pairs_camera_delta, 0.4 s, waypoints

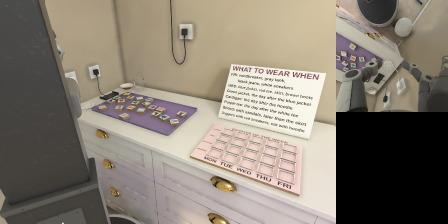R -574 -239 973, 4 89 45, -100 1 7, 51, tips 0 -38 176, 30 125 157, 0 36 178, -30 125 157. Base. Camera 533, -4 -89 -45

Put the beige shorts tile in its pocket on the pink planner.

position x=+2 y=+0 z=+2 rotation rx=+0.0 ry=-0.1 rz=+0.1 grip=+1 thumb thumb_x=+0 thumb_y=+0 thumb_z=+0 index index_x=+0 index_y=-1 index_z=+0 middle middle_x=+0 middle_y=+0 middle_z=+0 ring ring_x=+0 ring_y=-1 ring_z=+0 | base forward=+0 left=+0 turn_left=-7.6
